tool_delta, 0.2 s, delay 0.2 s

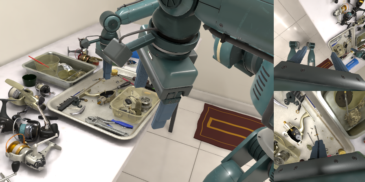R -66 473 897, 0 100 -1, -58 1 82, 2. L 47 244 384, -9 95 29, -35 -30 89, 81. Camera 530, 5 51 86, 99 -10 0

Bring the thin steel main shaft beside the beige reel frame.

R538439456499498471498 L525507595430494506442
